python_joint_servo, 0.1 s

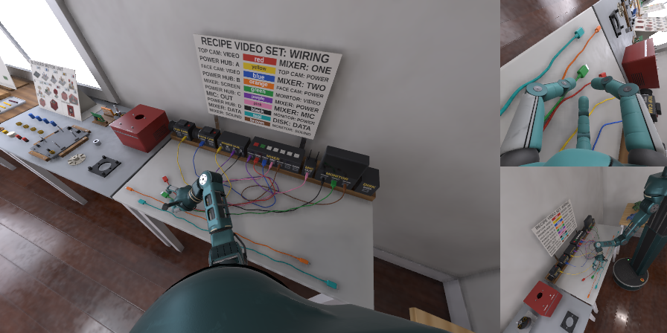R joints 1 23 79 49 -102 8, 597 158 50, 61 59 -53, 79 -45 42, 29, tips 0 -23 152, 20 11 152, -20 12 152. Torso joints 693. Base. Head -18 50. Camera 104 -23 734, 61 -20 -76, -30 -95 0
arm.servo_j([0.021, 0.409, 1.383, 0.850, -1.772, 0.144])
arm.gripper.move(0.029)
arm.move_thumb(0.000, -0.023, 0.152)
arm.move_index(0.020, 0.011, 0.152)
arm.move_middle(-0.020, 0.012, 0.152)
torso.move(0.693)
base.move(0.000, 0.000, 0.000)
head.move(-0.308, 0.869)

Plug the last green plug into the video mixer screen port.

arm.servo_j([0.015, 0.412, 1.369, 0.851, -1.762, 0.136])
base.move(0.000, 0.000, 0.001)
